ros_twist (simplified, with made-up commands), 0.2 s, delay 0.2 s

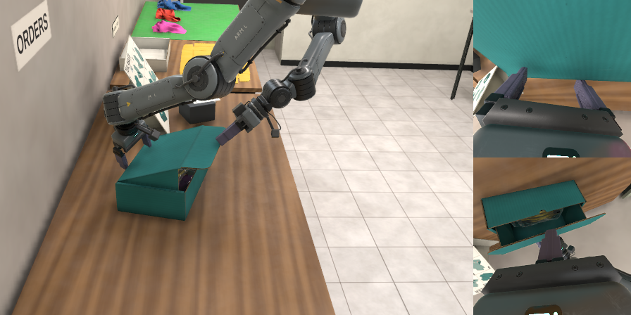R 223 -11 187, 71 29 -64, -18 96 23, 0. L 483 -10 112, -2 -42 -91, 46 80 -38, 94. Base. Camera 79 1286 863, 7 -87 -49, -99 -10 5

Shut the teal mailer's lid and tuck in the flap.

right_twist: {linear: {x: 0.054, y: -0.007, z: -0.063}, angular: {x: 0.00, y: 0.00, z: 0.00}}
right_gripper: {position: 0.000}
left_twist: {linear: {x: 0.000, y: 0.000, z: 0.000}, angular: {x: 0.00, y: 0.00, z: 0.00}}
left_gripper: {position: 0.094}
cmd_vel: {linear: {x: 0.000, y: 0.000}, angular: {z: 0.00}}
